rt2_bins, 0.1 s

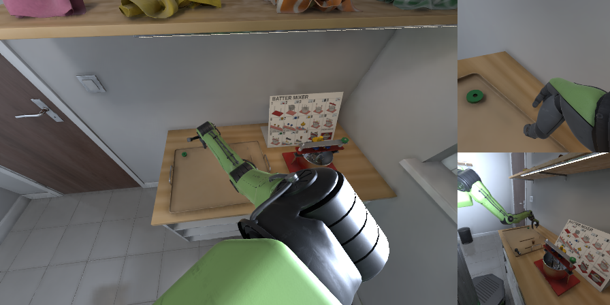R 643 -322 61, 0 0 -100, 91 -42 0, 26, tips 15 19 124, 15 75 125, 6 44 74, -10 40 66. Base. Head -41 53. Camera 107 -49 737, 46 -40 -80, -65 -76 0

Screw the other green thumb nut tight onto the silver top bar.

0 128 128 128 129 128 128 187 128 128 128 128 128 128 128 128 128 128 128 128 128 128 137 128 128
